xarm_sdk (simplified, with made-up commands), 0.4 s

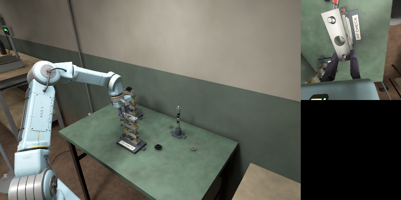R 578 136 189, 1 -20 -98, -100 0 -1, 30. Base. Camera -26 -592 767, 67 58 -47, 63 -77 -5
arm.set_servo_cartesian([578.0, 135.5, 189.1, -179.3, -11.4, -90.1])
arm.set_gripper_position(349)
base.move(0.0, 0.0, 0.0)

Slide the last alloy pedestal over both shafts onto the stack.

arm.set_servo_cartesian([577.3, 135.3, 186.5, -179.1, -11.3, -90.2])
arm.set_gripper_position(11)
base.move(0.1, 0.0, 0.0)
